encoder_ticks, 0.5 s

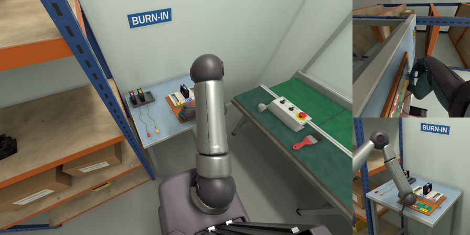R joints 10 54 -26 108 -85 -84 -36, 531 -53 23, 77 22 -60, -19 98 12, 1, tips 15 36 105, 18 59 109, 7 45 63, -10 43 56, -21 41 51. Torso joints 630. Base. Camera 12 134 706, 57 -15 -80, -26 -97 0
2165,2659,1756,3276,1079,1090,1635,1,15,36,105,18,59,109,7,45,63,-10,43,56,-21,41,51,630,0,0,2048

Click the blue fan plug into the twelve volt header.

2157,2654,1750,3275,1072,1101,1629,0,19,48,99,22,43,100,7,45,63,-10,43,56,-22,42,52,630,0,0,2048
